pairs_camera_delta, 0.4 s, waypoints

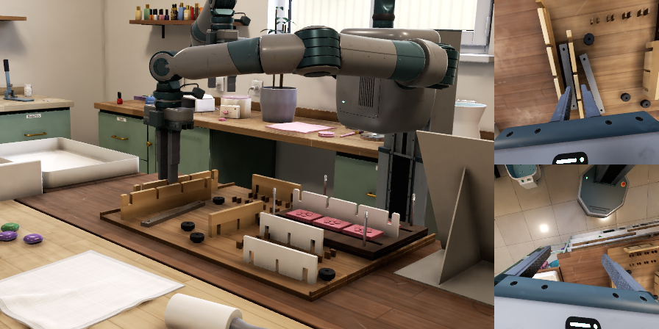R -78 -238 1828, -2 98 21, 46 20 -87, 128. L -189 27 1443, -3 98 21, 73 16 -66, 24. Base. Camera 425, 3 -98 -21

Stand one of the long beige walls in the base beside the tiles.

R: position x=+0 y=+0 z=+0 rotation rx=+0.0 ry=+0.0 rz=+0.1 | L: position x=+2 y=+41 z=+7 rotation rx=+0.1 ry=+0.1 rz=-0.5 | base forward=+0 left=+0 turn_left=+0.0
